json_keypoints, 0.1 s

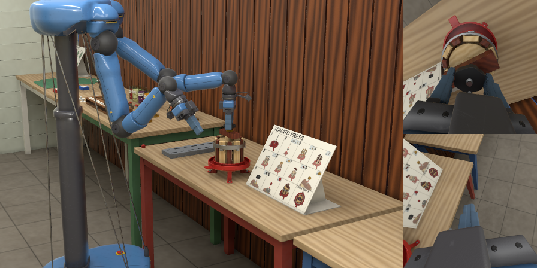R 461 -514 1093, 53 -41 -75, -61 -79 0, 0. L 631 -78 1006, 0 0 -100, 23 97 0, 57. Base. Camera 317 -2834 1673, 6 97 -25, 100 -7 0
{"right": {"points": [397.4, -465.6, 1182.2, 466.9, -506.5, 1092.8, 454.6, -522.3, 1092.7]}, "left": {"points": [630.2, -77.5, 1125.8, 639.6, -40.1, 1005.8, 621.7, -114.9, 1005.8]}, "base": [0.0, 0.0, 0.000]}

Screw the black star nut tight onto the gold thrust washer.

{"right": {"points": [397.1, -465.5, 1182.4, 466.6, -506.4, 1093.0, 454.3, -522.1, 1092.9]}, "left": {"points": [629.5, -76.5, 1125.2, 639.0, -45.3, 1005.0, 620.8, -109.7, 1005.5]}, "base": [-0.1, 0.0, 0.000]}
